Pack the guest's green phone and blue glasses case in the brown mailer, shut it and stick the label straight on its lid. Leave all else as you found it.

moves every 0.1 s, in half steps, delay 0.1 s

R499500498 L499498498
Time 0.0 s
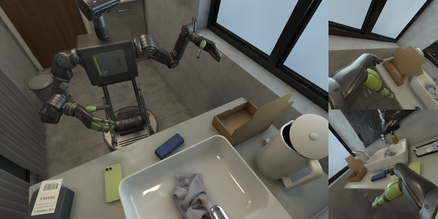C550 R438643364587537532539489408096t515488623i521606624m504606625r487607622l472604602e339684397 L560632450496534406400494502096t515512623i521394624m504394625r487393622l472396602e513683518

R499496498 L499494498
R499488498e500488500 L499486498e500488500
R499476498e499476503 L499476498e497476499
R498464497e499464503 L499464498e497464499
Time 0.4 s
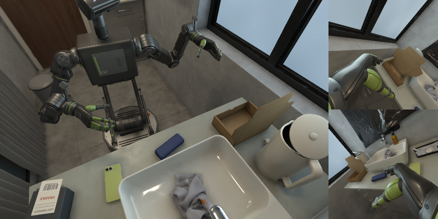C550 R438641364587537532539489408096t515488623i521606624m504606625r487607622l472604602e339681397 L560629450496534406400494502096t515512623i521394624m504394625r487393622l472396602e514681518

R498456497e499458498 L498454497e503456501
R499448498e502454492 L498446497e510450501
R499450498e503454493 L499448498e508452502
R499454498e501456497 L499454498e503456501
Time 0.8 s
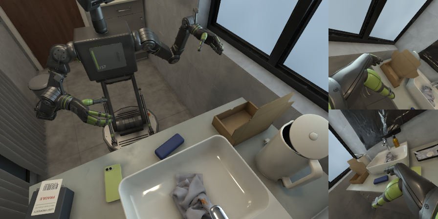C550 R438630364587537532539489408096t515488623i521606624m504606625r487607622l472604602e339672396 L560618450496534406400494502096t515512623i521394624m504394625r487393622l472396602e515671518

R499458498e500458500 L499458498e500460500
R499462498e499462503 L499462498e497462499
R499460498e499460503 L499460498e497460499
R499458498e499458503 L499456498e500458500
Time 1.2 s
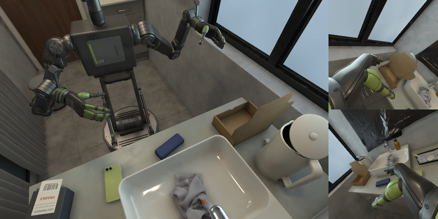C550 R438621364587537532539489408096t515488623i521606624m504606625r487607622l472604602e339663396 L560609450496534406400494502096t515512623i521394624m504394625r487393622l472396602e515662518

R499458498e500458500 L499456498e500458500
R499458498e500460500 L497456499e500460500
R499460498e500460500 L497458499e500460500
R497460499e498460501 L499458498e499460498
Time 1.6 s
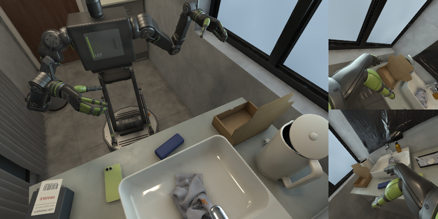C550 R438612364587537532539489408096t515488623i521606624m504606625r487607622l472604602e339654396 L560600450496534406400494502096t515512623i521394624m504394625r487393622l472396602e515653518

R497460499e499460503 L499460498e497460499
R497458499e500460500 L497458499e498460501
R499460498e500460500 L497458499e500460500
R499462498e499462503 L499460498e497462499
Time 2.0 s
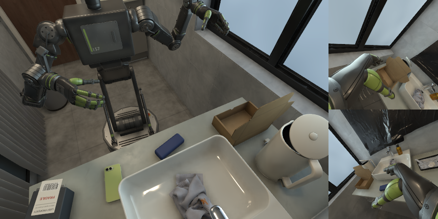C550 R438603364587537532539489408096t515488623i521606624m504606625r487607622l472604602e339645396 L560591450496534406400494502096t515512623i521394624m504394625r487393622l472396602e515644518

R499466498e498464508 L499466498e490466499
R497478499e498474508 L497478499e489476498
R497490499e498488504 L497490499
hold
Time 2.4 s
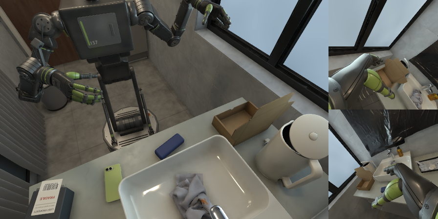C550 R438599364587537532539489408096t515488623i521606624m504606625r487607622l472604602e339639397 L560587450496534406400494502096t515512623i521394624m504394625r487393622l472396602e513639518

hold
hold
hold
R496498505529498497500 L505520461501506504500t500496501i500504501m500505500r500505500l500503502
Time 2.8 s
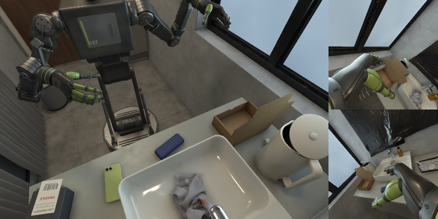C550 R438599364587537532539489408096t515488623i521606624m504606625r487607622l472604602e339639397 L560587450496534406400494502096t515512623i521394624m504394625r487393622l472396602e513639518

R495496511559498494500 L511544420501514512500i500505501m500501500r500506500l500504502
R497496509568498493500 L513554405502518513500t500484503i500509502m500506500r500507500l500505503
R496498512568496493500 L510554404501516512500t500494500i500506500m500505500r500505500l500502501
R496498515569496495500 L501554405502516511500t500497500m500505500r500505500
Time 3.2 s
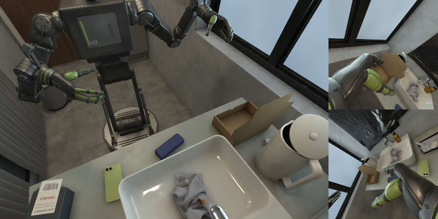C550 R437598367587514547541530414096t515488623i521606624m504606625r487607622l472604602e340639396 L562598431482534408402485514083t515500625i521404626m504400625r488401622l472401605e516640514

R494496516570496494500 L491552407506516508500i500500499m500501500l500503501
R494496516568498493500e512512507 L481548407506516506500t500488501i500505501m500505500
R494498516568498493500 L475546406507516503500t500499500i500501500m500503500l500499500
R494498513569496495500 L471546406508518502500t500495500i500504500l500500501
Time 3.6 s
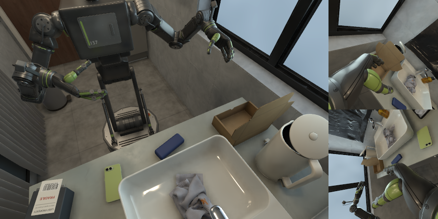C550 R436596371586485548545567441096t515488623i521606624m504606625r487607622l472604602e342642398 L559609411469537412405480525075t515496625i521407626m504405625r488404622l472402606e521639508

R494496509567496496500 L468546409509518499500t500506499i500498499l501502501
R492496506568498498500 L463546409509516499500l501502501
R491498504567498499500 L460546411509516499500i500497500
R488498501568498500500 L454546413509518496500
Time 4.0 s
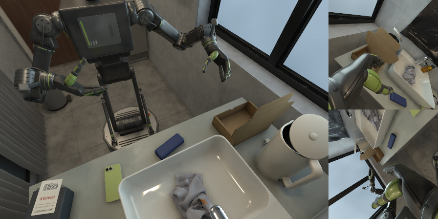C550 R435595371585461536548586482096t515488623i521606624m504606625r487607622l472604602e341643400 L551620391458543420409478536081t515501625i521405625m504405625r488404622l473404607e528637500

R488496496568498500500 L450544415510520493500
R487494492568498500500 L446544420511520491500
R488492489569498499500e504506507 L442544424511520488500
R487490485568498498500 L435544425512520485500
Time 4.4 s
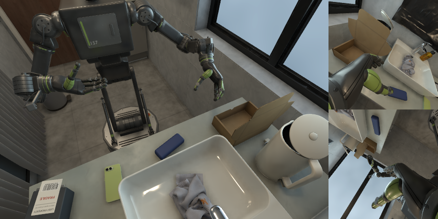C550 R433593369584448513547584528096t515488623i521606624m504606625r487607622l472604602e341644401 L540631374450552431414480548082t515501625i521405625m504405625r488404622l473403606e533636488

R488488482567498496500 L432544428512520482500
R487488477567500496500 L430544431512520482500
R485486474568502493500 L429544434512520482500
R484484470568502490500 L431544440511522481500
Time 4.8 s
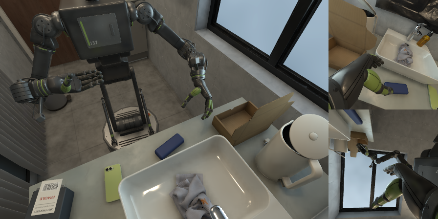C550 R431591362582445485550557566096t515488623i521606624m504606625r487607622l472604602e341644403 L525642359448564444420486559082t515501625i521405625m504405625r488404622l473403606e532638472

R484484465567502489500 L434546448510522479500
R483482461567504489500 L437548456510522476500
R483482456566506487500 L437548460511522473500
R480484453567506484500 L437548463510522472500
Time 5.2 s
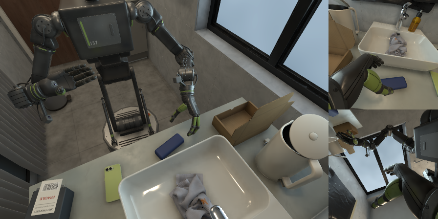C550 R427588352577453457554513583096t515488623i521606624m504606625r487607622l472604602e340645404 L512653349452577459430494571082t515501625i521405625m504405625r488404622l473403606e527640459

R478486452565506483500 L442544467508520473500
R477488451564508481500 L463526481505512482500
R475490449563508479500e499504510 L488506496
R478492452560508479500e497502507
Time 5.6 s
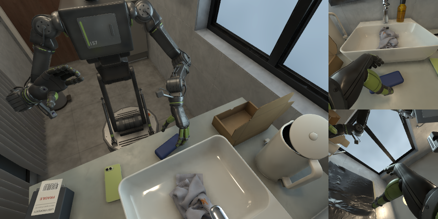C550 R422586339569470434556465575096t515488623i521606624m504606625r487607622l472604602e339645405 L504660344459585466436500577082t515501625i521405625m504405625r488404622l473403606e523641453

R480492456552508480500 L501498504500500500500
R485494471534506487500
R490496485517504493500
R498498497506502498500
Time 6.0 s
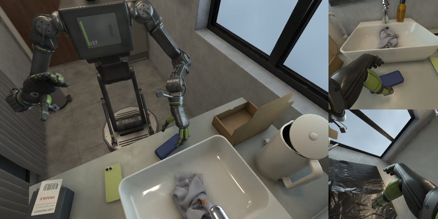C550 R418586332564483425554440559096t515488623i521606624m504606625r487607622l472604602e337644406 L504660344460585466436500577082t515501625i521405625m504405625r488404622l473403606e523641453

hold
hold
R499498503
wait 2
R498496504
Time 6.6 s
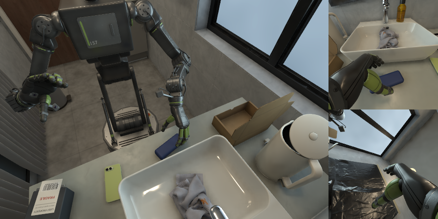C550 R418586332564484425554440559096t515488623i521606624m504606625r487607622l472604602e336644406 L504660344459585466436500577082t515501625i521405625m504405625r488404622l473403606e523641453

L499496503
hold
hold
hold
L495526496
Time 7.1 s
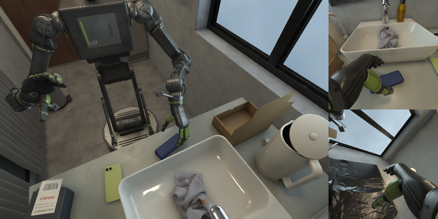C550 R418586332564484425554440559096t515488623i521606624m504606625r487607622l472604602e336644406 L504660345459585466436500577082t515501625i521405625m504405625r488404622l473403606e523641453

L492552491
L493556493
L497546495
L499536498
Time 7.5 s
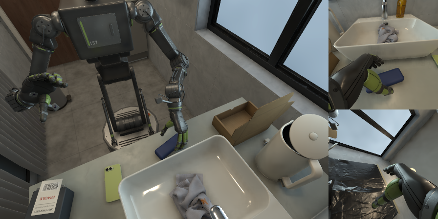C550 R418586332564484425554440559096t515488623i521606624m504606625r487607622l472604602e336644406 L503670343459585467436500577082t515501625i521405625m504405625r488404622l473403606e520644453

L500528500e497504502
L498522501e498502501
L499520503
L499512503
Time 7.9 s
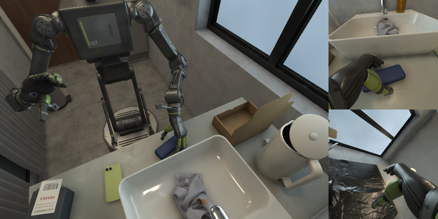C550 R418586332564484425554440559096t515488623i521606624m504606625r487607622l472604602e336644406 L503676342459585466436500577082t515501625i521405625m504405625r488404622l473403606e519645454

hold
hold
R488504482525504488500 L499510498t500489500i500512500m500512500r500512500l500510503
R474508462549508477500 L499520496l500511503
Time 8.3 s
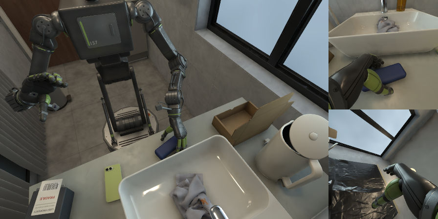C550 R418586331563485424554438557096t515488623i521606624m504606625r487607622l472604602e336644406 L503677342460585466436500577081t515501625i521405626m504405625r488405621l473404607e518645454

R470512455558510471500 L496520498t500489500i500511500m500512500r499513500l500509502
R469514454559510470500 Lt500490500i500505500m500505500r499513501l500506500
R468516456558510471500 L493518504t500503500i500505500m500505500l500504500
R467518462556512469500 Li500505500m500505500l500504500
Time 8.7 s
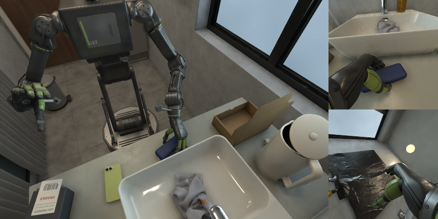C550 R411590321557507418540410520096t515488623i521606624m504606625r487607622l472604602e328640406 L504678341461585464436503577054t515487625i521419626m504419625r489412621l473417609e518645453

R469522468556512469500 Lt500495500i500503500m500502500r498512501l500504500
R468526471555512468500 Lt501478498i500508499m500503499r498510501l500502500
R469530475555512468500 Lt502466493i500514497m500506498r498512501l500503500
R471532481554512466500 Lt502469493i500517497m500509498r499513500
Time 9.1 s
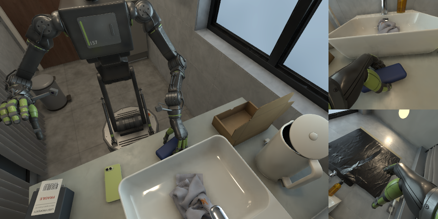C550 R404596314555528421516404477096t515488623i521606624m504606625r487607622l472604602e321633405 L504678341462585464436504577050t515486625i521421626m504421625r489413621l473421609e518645453

R472534487554514466500 Li499520496m500512497r499515500l500502500
R475538495554514466500e484482501 Lt501475495i499516498
R478540503553514467500e487486502 Lt500479496i500514498m500510498
R480540509551516465500e493496504 Lt500482497i500512499m500507499
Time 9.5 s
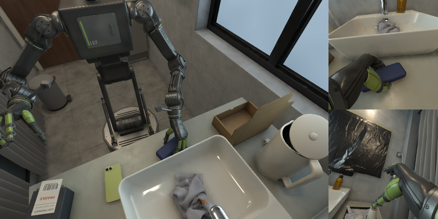C550 R398605312558544431489421440096t515488623i521606624m504606625r487607622l472604602e317629406 L504678341462585464436504577049t516486625i520421625m504421625r489415621l472422609e518645453

R482540517551516465500 Lt500484497i500510498m500506499
R486542522553516467500 Lt500486498i500509499m500507499
R487546531554518466500 Lt500487498
R488548539553520467500 L493514507t500485498i500510499
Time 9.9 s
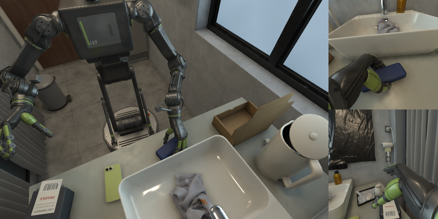C550 R395615316564553444464456418096t515488623i521606624m504606625r487607622l472604602e317631408 L504678341462585464436504577050t515487624i521422625m504422625r489416621l472422609e518645453

R488548547553522472500 L493490507r498511500
R488544547550522474500e504510507 L492460506504502507500t500484498
R494526531530514484500 L492422496500504507500t500483498m501506499r499498500
R498508511511504495500 L489402491497506507500r500499500
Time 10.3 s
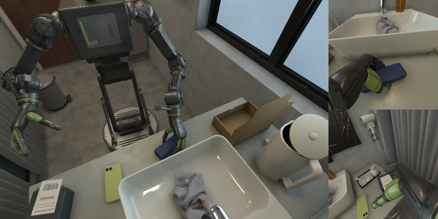C550 R393626325568557454445498416096t515488623i521606624m504606625r487607622l472604602e318633410 L502673341459585466437501578050t515488624i521423625m503423625r487423622l473423609e520643452

R499498503 L482398488496510508500
L479398483497512509500t500484498m500505499r500502500
L478396481497514509500e515462458
L475396481495514511500e512462456
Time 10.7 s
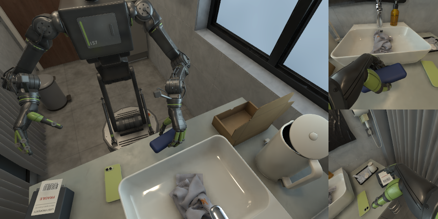C550 R393626326568558455445501416096t515488623i521606624m504606625r487607622l472604602e318633410 L498651338452581468443499582050t515488624i521423625m504423625r487422622l473422609e523637444

L476396482494514509500e506464455
L476398482494512509500e502462453
L476396482494512509500
L476400482497514509500
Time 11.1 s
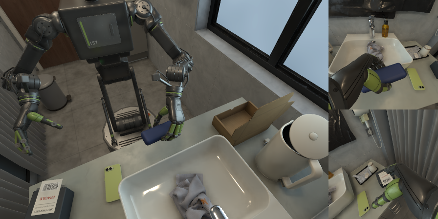C550 R393626326568558455445500416096t515488623i521606624m504606625r487607622l472604602e318633410 L492629334443577470451499587050t515488624i521423625m504423625r487422622l473422609e524629434

L475398481495514511500
L477398480494514509500
L478398481494512509500
L477400484494512509500
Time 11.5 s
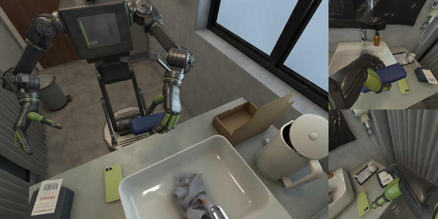C550 R393626325568558455445500416096t515488623i521606624m504606625r487607622l472604602e318633410 L487607329435572474461499592050t515488624i521423625m504423625r487422622l473422609e522618423

L477406484496512508500
L481416486496510508500
L487442492497506507500
L493470497
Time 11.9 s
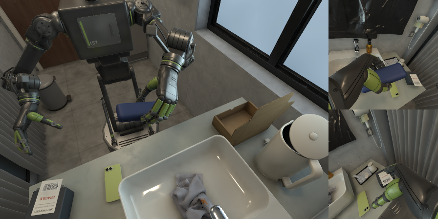C550 R393626325568558455445500416096t515488623i521606624m504606625r487607622l472604602e318633410 L482588326429567477469500595050t515488624i521423625m504423625r487422622l473422609e519608416

L498486501498502501500
hold
hold
hold
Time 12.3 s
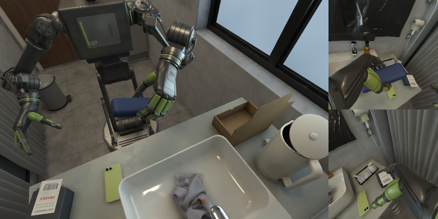C550 R393626326568558455445500416096t515488623i521606624m504606625r487607622l472604602e318633410 L481585325428566478470500595050t515488624i521423625m504423625r487422622l473422609e518607415

hold
hold
hold
L502498503
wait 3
B501502503
B504509513
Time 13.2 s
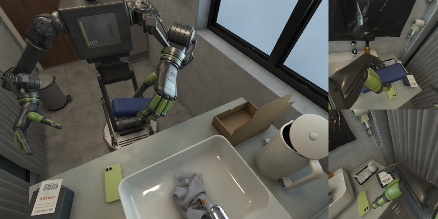C550 R393626325569558456445500416096t515488623i521606624m504606625r487607622l472604602e318633409 L482585326428566477470500595050t515488624i521423625m504423625r487422622l473422609e519607415

B509520527
B513531540
B516540552
B519547562
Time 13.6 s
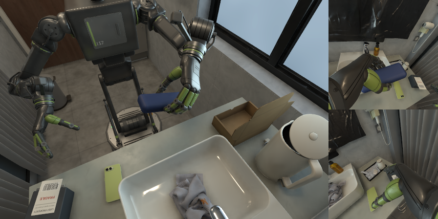C550 R422627322573558464455500411096t515488623i521606624m504606625r487607622l472604602e340633397 L510586332431566470459500591050t515488624i521423625m504423625r487422622l473422609e538607426

B521552569
B522555573
B521555573
B521555573
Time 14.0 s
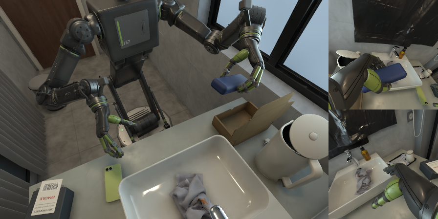C550 R480626325579558480475500403096t515488623i521606624m504606625r487607622l472604602e381633381 L564586354439566456441500581050t515488624i521423625m504423625r487422622l473422609e569607452

B520552569
B518546561
B515539552
B512529540
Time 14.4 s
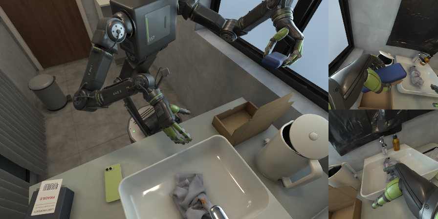C550 R529626340581558495494500400096t515488623i521606624m504606625r487607622l472604602e421633375 L606586384449566445427500568050t515488624i521423625m504423625r487422622l473422609e592607480

B509519527
B505509513
hold
hold
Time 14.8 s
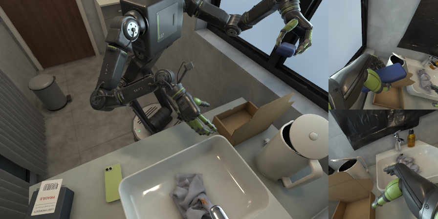C550 R540626344582558500499500400096t515488623i521606624m504606625r487607622l472604602e431633374 L615585392452566442423500564050t515488624i521423625m504423625r487422622l473422609e597607487

R497498499500500500500
hold
hold
hold
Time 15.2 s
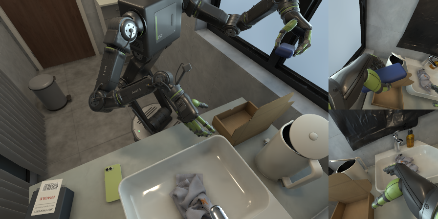C550 R540626344582558500499500400096t515488623i521606624m504606625r487607622l472604602e432633374 L614585392452566442423500564050t515488624i521423625m504423625r487422622l473422609e597607487

hold
hold
hold
hold
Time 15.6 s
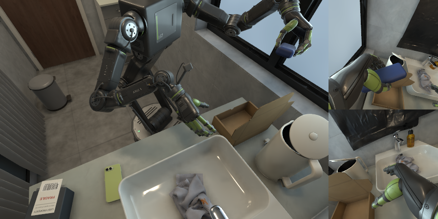C550 R540626344582558500499500400096t515488623i521606624m504606625r487607622l472604602e432633374 L614585392452566442423500564050t515488624i521423625m504423625r487422622l473422609e597607487

Ri501500500r500487501l500497502
Ri502500500m501500500r500460494l502476507
Ri502500500m502500500r502440468l506444494
Rm502500500r503451451l507440465 Lt500485499i500508499r500502499l499500500
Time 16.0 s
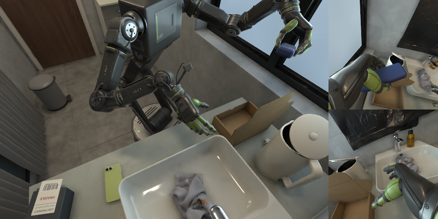C550 R540626344582558500499500400096t515488623i523605624m505606625r487562612l474574609e432633374 L614585392452566442423500564050t515488624i521423625m504423625r487422622l473422609e597607487

Rr503478455l504465454
Rl501493468
Rl500501487
Rt500502501i500497501m500498500r500500497l501501495
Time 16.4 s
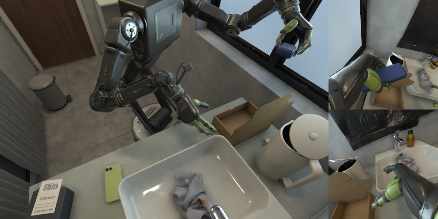C550 R540626344582558500499500400096t515488623i523606624m506606625r490540568l478539563e432633374 L614585392452566442423500564050t515488625i521423625m504423625r487422621l472422609e597607487

R473512506504508507500t500505501i500494501m500495500
R434534513510520515500t500504501m500495500
R412544516512526518500t500503501m501500500
R409546515513526520500t500508501i500498500m500498500r500500499l500500499
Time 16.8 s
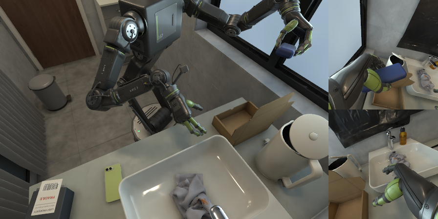C550 R528633345576565494487506401093t515492624i523599625m506602625r490540566l479539560e425632377 L614585392452566442423500564050t515488625i521423625m504423625r487422621l472422609e597607487

R409544511514528522500t500502500i501499500m500499500r499500500e452484515
R408542504514528522500t500505501i500497501m500496500r500500499e454480514
R411540497513528520500t500497499i500501500m500498500r500500501e457480515
R411538493513528520500
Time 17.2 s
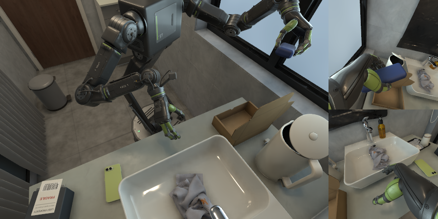C550 R508643346563576487466513407086t515497625i523597626m506599625r490540565l479539559e414628381 L614585392452566442423500564050t515488625i521423625m504423625r487422621l472422609e597607487

R407534488514530522500
R409532486514530522500
R411528485514530522500
R412526484514528522500
